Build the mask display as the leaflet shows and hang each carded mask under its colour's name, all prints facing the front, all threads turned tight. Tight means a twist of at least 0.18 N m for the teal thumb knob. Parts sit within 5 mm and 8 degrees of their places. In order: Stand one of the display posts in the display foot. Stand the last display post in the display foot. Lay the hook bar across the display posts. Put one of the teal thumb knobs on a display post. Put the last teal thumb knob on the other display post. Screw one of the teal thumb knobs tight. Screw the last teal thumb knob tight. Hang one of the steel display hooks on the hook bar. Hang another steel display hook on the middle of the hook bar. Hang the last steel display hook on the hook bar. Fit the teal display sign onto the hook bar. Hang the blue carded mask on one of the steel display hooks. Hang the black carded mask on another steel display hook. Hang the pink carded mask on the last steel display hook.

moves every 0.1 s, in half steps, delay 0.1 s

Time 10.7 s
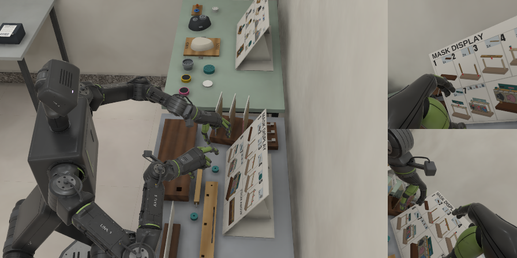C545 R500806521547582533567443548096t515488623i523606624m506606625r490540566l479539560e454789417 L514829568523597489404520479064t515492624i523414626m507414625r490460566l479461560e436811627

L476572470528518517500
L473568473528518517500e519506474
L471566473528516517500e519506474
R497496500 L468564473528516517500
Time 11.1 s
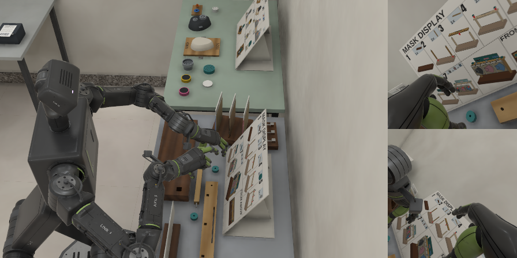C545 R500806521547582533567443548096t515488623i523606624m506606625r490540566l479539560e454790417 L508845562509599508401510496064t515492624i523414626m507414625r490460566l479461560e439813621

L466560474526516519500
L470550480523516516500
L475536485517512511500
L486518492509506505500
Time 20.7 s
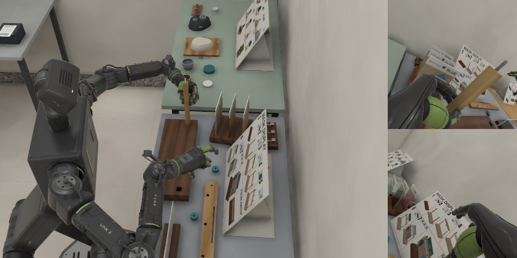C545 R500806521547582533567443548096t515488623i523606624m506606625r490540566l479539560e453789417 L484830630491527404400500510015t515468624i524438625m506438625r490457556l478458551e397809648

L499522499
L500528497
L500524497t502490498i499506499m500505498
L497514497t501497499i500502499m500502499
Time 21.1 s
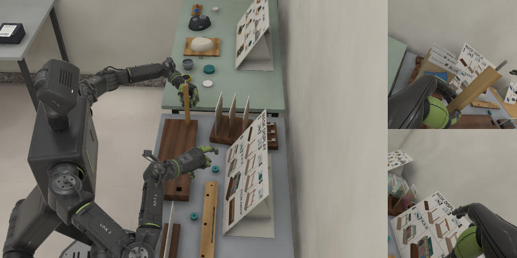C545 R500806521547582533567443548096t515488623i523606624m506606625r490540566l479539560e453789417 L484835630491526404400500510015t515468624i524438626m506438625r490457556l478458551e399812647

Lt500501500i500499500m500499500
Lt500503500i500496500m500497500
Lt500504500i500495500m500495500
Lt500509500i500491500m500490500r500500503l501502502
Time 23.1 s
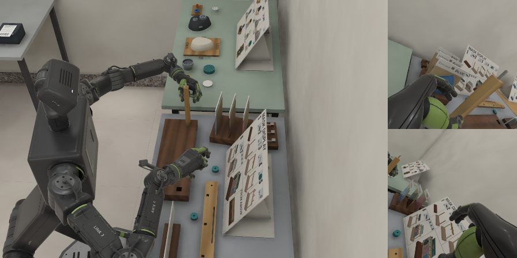C545 R494805517541583538546445570058t515510624i524582626m506584625r490540566l479539560e445782407 L488831640492537407401505511037t515479625i524427626m507428625r490460566l478461560e406808647

R474502478490466493500t500511500i500495500m500489500 L525462496535502483500
R474502478490466493500t500503500i500495500m500495500 L530460495533502482500
R477502478490470493500t500502500m500496500e478450485 L530462495531500485500e506490503
R478504480493472493500t500502499i500497499m500498499l500500499e481456488 L528462493526500486500e506478508
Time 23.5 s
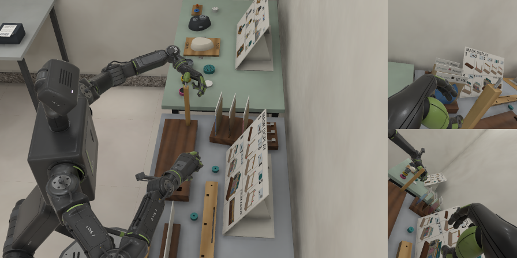C545 R489806514537584541527449582041t515518624i524575626m506575625r490540566l479539560e439773403 L493825640496557418402514514037t515479625i524427626m507428625r490460566l478461560e406804648

R479506481491474495500t500502500i500499500m500498500e484476491 L528464493526502486500
R478506480491474495500t500509499i499495499m500495499r500500499l500500499 L530462495528502485500
R475508480491472495500t500499500i500501500m500501500r500499500l500500501 L532462492528502485500
R471510478490468493500t500499500i500501500m500501500r499500500l500500501 L536456490529502483500
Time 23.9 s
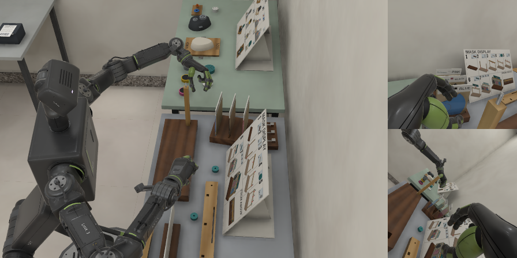C545 R484808509532585542506454589032t515524624i523571625m506571625r490540566l479539559e435772400 L501817639503574433404522520037t515479625i524427626m507428625r490460566l478461560e409800649

R468514476490466493500r500500501 L539454490532500483500
R466516474490466493500 L539454490532500483500
R465518476490466493500 L539454490533502482500
R465522476490464493500 L539454490533502482500
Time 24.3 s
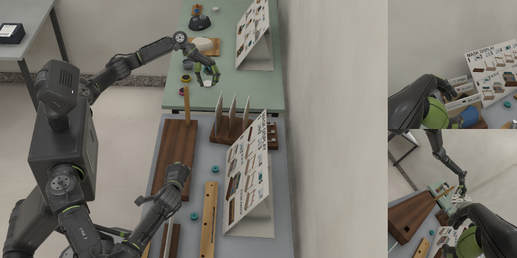C545 R477812504526587543481461590037t515521624i524573625m506573625r490540567l479539560e433776399 L511808638514587453408529527037t515479625i524427626m507428625r490460566l478461560e414796648

R464524475491466492500r500500499 L539456490533502482500
R462526473491466492500 L539456490533502482500
R461528475488466492500 L538456489532502483500
R462532476487466493500 L534458490529502486500
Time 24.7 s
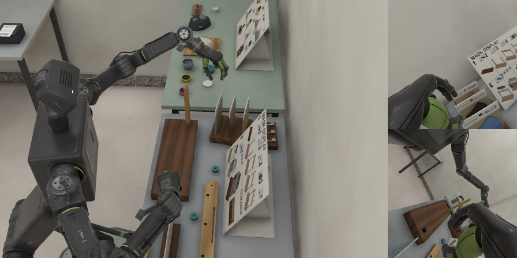C545 R469818499520589542456470585037t515521624i524573625m506573625r490540566l479539560e431778398 L520799637525593475413533535037t515479625i524427626m507428625r490460566l478461560e420792646

R461538475488466492500e503502503 L528466490525502488500
R462542473490466493500e503502503 L515480495514500491500
R461542475490468493500e503504503
R461548475490468493500
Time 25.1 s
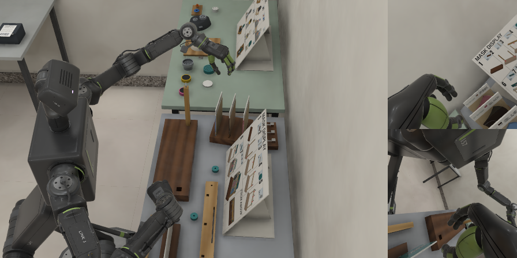C545 R462826494515591540437478574037t515521624i524573625m506573625r490540566l479539560e431779398 L525795636531594485415534540037t515479625i524427626m507428625r490460566l478461560e423790645

R462552473488466492500
R466554472487466493500
R468558470487466493500
R469564469490466493500
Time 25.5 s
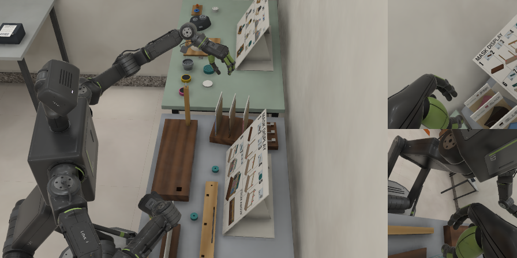C545 R454840487511593534417489555037t515521624i524573625m506573625r490540566l479539560e432782399 L524795636531594485415534540037t515479625i524427626m507428625r490460566l478461560e423790645

R469566469490466493500
R473568467490468493500e513512509
R476568467490470493500
R482558472490474493500 L499496499
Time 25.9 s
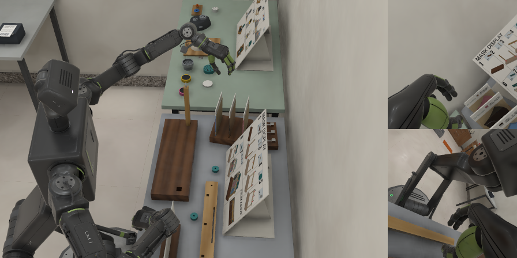C545 R448853481508595530407496536037t515521624i524573625m506573625r490540566l479539560e434785400 L524795636531594485415534540037t515479625i524427626m507428625r490460566l478461560e423790645

R486542479493482496500
R494520489497492497500
hold
hold
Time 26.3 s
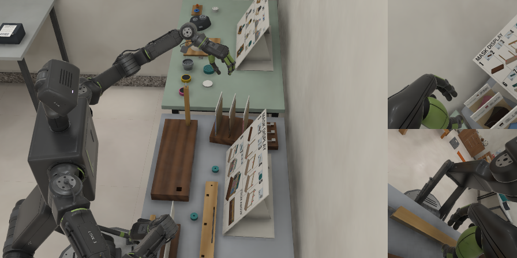C545 R446861478507596527403500525037t515521624i524573625m506573625r490540566l479539560e435787401 L524795636531594485415534540037t515479625i524427626m507428625r490460566l478461560e423790645

R499514501
R499530501
R499534501
R499530501t500504500i500496500m500496500
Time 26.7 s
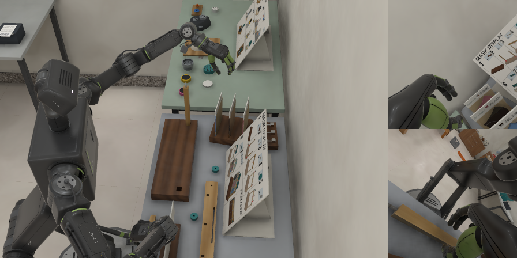C545 R446865478507596527403500525037t515521624i524573625m506573625r490540566l479539560e436789402 L524795636531594485415534540037t515479625i524427626m507428625r490460566l478461560e423790645

R500518500
R499506499t500504500i500495500m500496500
Rt500501500i500499500m501500500
Rt500505499i500497499m500498499r500500499l500500498
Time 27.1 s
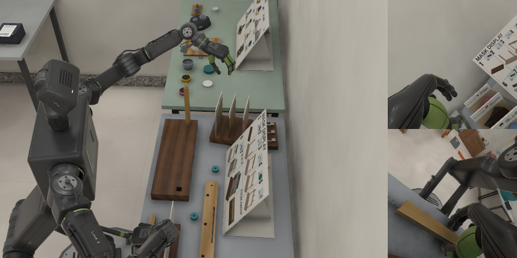C545 R446868478507596527403500525029t515525624i523570625m506569625r490540566l479539560e437790403 L524795636531594485415535540037t515479625i524427626m507428625r490460566l478461560e423790645

Rt500509498i500495499m500496499r500500497l501500497 L499498499
Rt501511498i500493499m499495499
Rm500496499r500500497l501501497
Rt500506498i500495499m500496499r500500497
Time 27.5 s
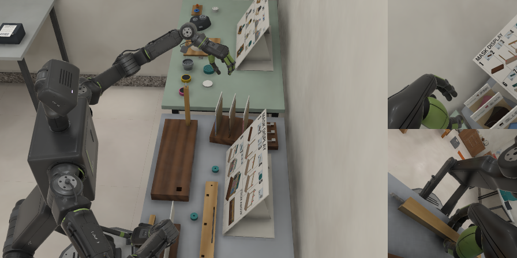C545 R446869478507596527403500525017t516533623i523565624m506566624r490540562l479540556e437790403 L524795636531594485415534540037t515479625i524427626m507428625r490460566l478461560e423790645

Rt500506499m500494499r500500497l500500498
R499498499r500500497l500500498
R499482499t500507499r500500497l500500498
R500464497t500506499i499497500l500501498
R499456499t500505499i499498500m500496499r500501498l500501498
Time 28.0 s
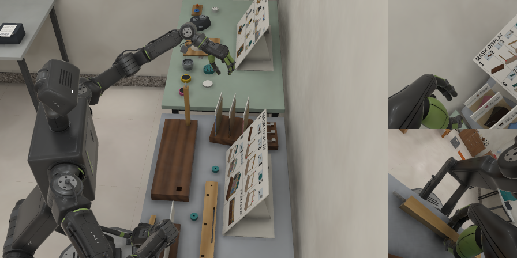C545 R446866478507596527403500525016t516533623i524564624m506565625r491540559l479540554e436789402 L524795636531594485415534540037t515479625i524427626m507428625r490460566l478461560e423790645

R497458500l500501498e497480494
R497472500499498499500t500507498i500497500m500495499
Rt500508497i500496499m500495498r499501499l500501499
R499498499500500500500t500510497m500494498
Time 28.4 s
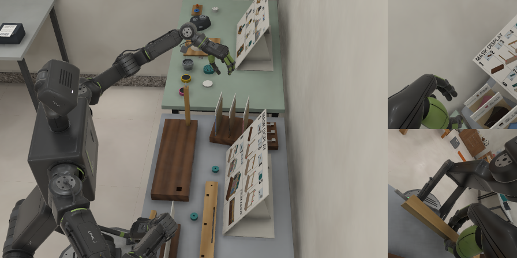C545 R446859478508596527403501525016t516532624i523564625m506564625r491541557l478541551e436786401 L524795636531594485415534540037t515479625i524427626m507428625r490460566l478461560e423790645

Rr499501499
Ri500496499r500502499
Rm499493497
R500492508499504501500
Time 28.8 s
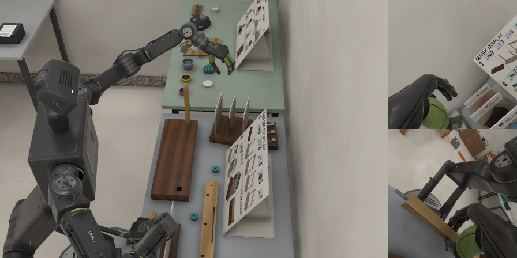C545 R446859478508596527403501525016t516533623i524563625m506564625r490543556l478542551e436786401 L524795636531594485415534540037t515479625i524427626m507428625r490460566l478461560e423790645

R505480527494508503500
R510468548489514506500
R512458566485522508500
R516450574482528508500
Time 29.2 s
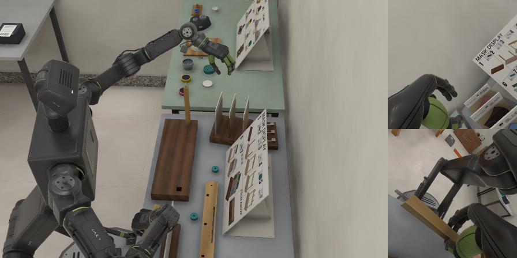C545 R449853487506598518406499535016t516533623i524563625m506564625r490543556l478542551e444786407 L524795636531594485415534540037t515479625i524427626m507428625r490460566l478461560e423790645

R514448576482530508500e563480556
R515450572483530509500t500506499i499498500m500496499e557478556
R515454566485532508500e549476553
R517458562485532505500
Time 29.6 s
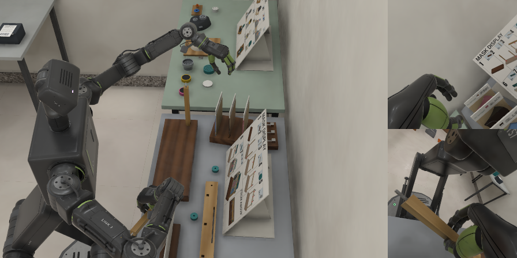C545 R453842504502600502419500558016t515532624i523564625m506564625r490543556l478542551e457782419 L524795636531594485415534540037t515479625i524427626m507428625r490460566l478461560e423790645

R515458557485532505500t500508498i500496499m500495498
R515460552486534503500
R516462548487534502500
R516466545490534502500
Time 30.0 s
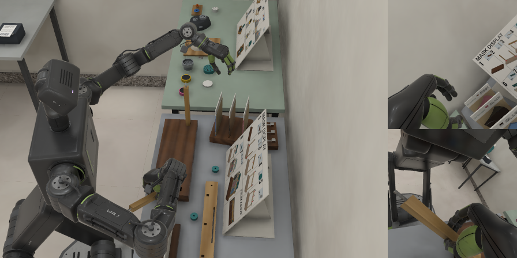C545 R456835514498600492433505574016t515532624i524563625m506564625r490543556l478542551e464776429 L524795636531594485415534540037t515479625i524427626m507428625r490460566l478461560e423790645

R514468540492536500500e515468533
R516470536492536500500e512466528
R515470533493536499500e509470525
R515472528496536499500e505472518
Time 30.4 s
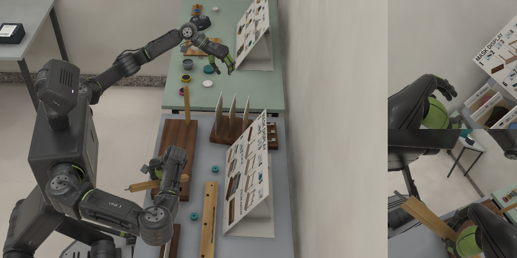C545 R460828523495599486456510589016t515532624i524563625m506564625r490543556l478542551e467769435 L524795636531594485415535540037t515479625i524427626m507428625r490460566l478461560e423790645

R515476525499536499500e500470508
R515476522500536497500
R513478518503536497500
R513480515504536498500
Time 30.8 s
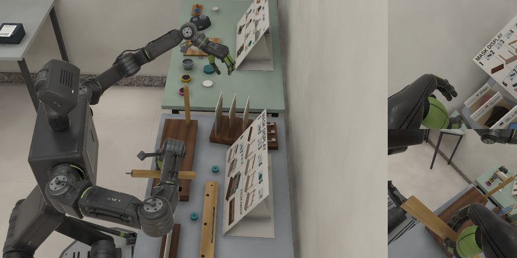C545 R463823528492599488482511598016t515532624i524563625m506564625r490543556l478542551e466763437 L524795636531594485415534540037t515479625i524427626m507428625r490460566l478461560e423790645

R513482512507536498500
R512484511510534498500
R512484508513534498500
R512486505514534499500e488484481
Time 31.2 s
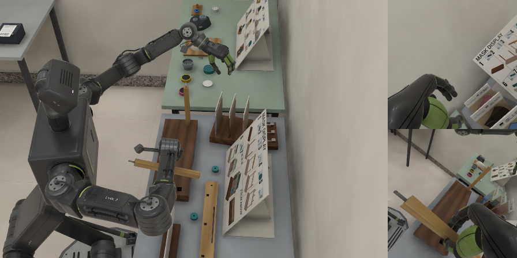C545 R466820532491600497508504600016t515532624i524563625m506564625r490543556l478542551e464759434 L524795636531594485415534540037t515479625i524427626m507428625r490460566l478461560e423790645

R511490502517534502500e486486479
R510492501519532504500e488498478
R508492500520530502500
R507492498521530503500
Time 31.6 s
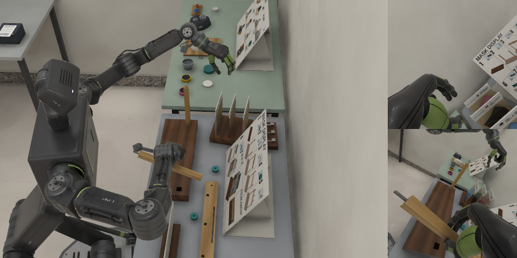C545 R469819533490599512532491594016t515532624i524563625m506564625r490543556l478542551e462758429 L524795636531594485415535540037t515479625i524427626m507428625r490460566l478461560e423790645

R506494500521528506500
R506496500523528508500
R506496497524528506500
R506498497524526509500
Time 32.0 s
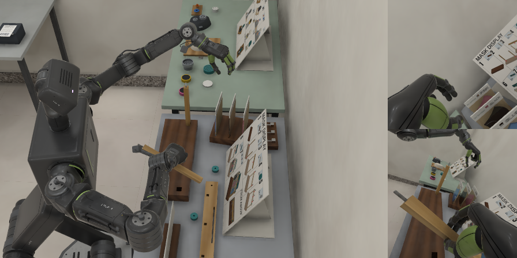C545 R470818534490594531551478583016t515532624i524563625m506564625r490543556l478542551e459765423 L524795636531594485415534540037t515479625i524427626m507428625r490460566l478461560e423790645

R506498497524526509500
R503500497524526509500
R504500496525526512500
R503500497526524513500
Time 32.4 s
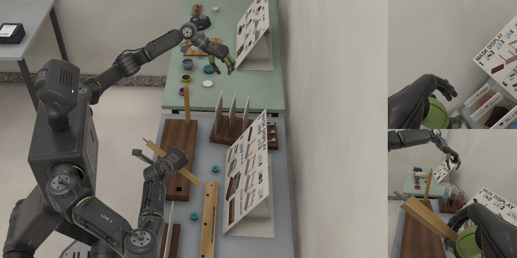C545 R472818534491586550568469566016t515532624i524563625m506564625r490543556l478542551e456778417 L524795636531594485415534540037t515479625i524427626m507428625r490460566l478461560e423790645

R503500497526524513500
R503502497525522515500
R503502497523522516500
R501502496523524516500
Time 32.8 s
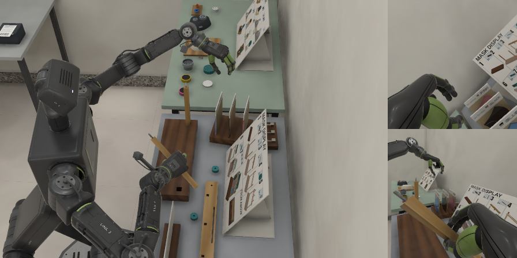C545 R473818535492574566582467547016t515532624i524563625m506564625r490543556l478542551e451792414 L524795636531594485415534540037t515479625i524427626m507428625r490460566l478461560e423790645

R501502496523522516500
R501504499523522516500e480548498
R501504499525522517500
R500502497523522519500
